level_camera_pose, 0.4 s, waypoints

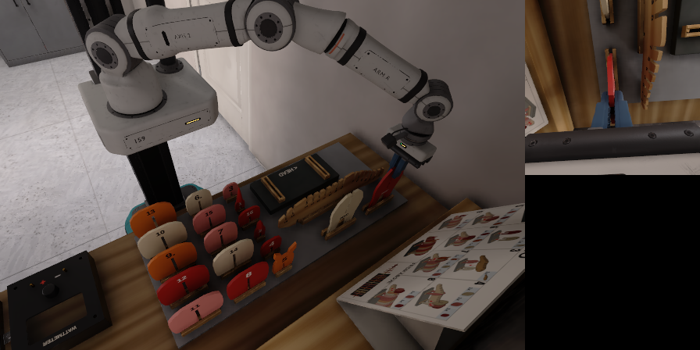R 370 573 534, 0 100 0, -54 0 84, 6. Base. Camera 1495, 2 74 67, 100 -3 0
R593643384500600500446500584006 B500500500

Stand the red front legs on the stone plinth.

R590621385501600500429500570000
